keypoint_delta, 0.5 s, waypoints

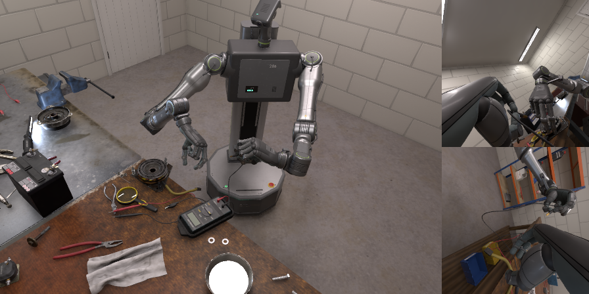R -91 891 892, -23 82 -53, 93 3 -37, 35, tips 18 30 148, 28 82 149, 7 83 149, -12 48 78, -25 47 71. L 84 791 842, -88 48 4, 47 87 -16, 0, tips 21 -44 128, 22 -63 130, 8 -54 74, -12 -51 67, -26 -50 60. Camera 1843, 3 66 75, 100 -4 0

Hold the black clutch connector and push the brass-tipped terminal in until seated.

R523551505516497486495489491t501509498i499495499m500494498r500500498l500500498 L500500500502504499498496501t502489495i502510495m500501501r500500500l500500500
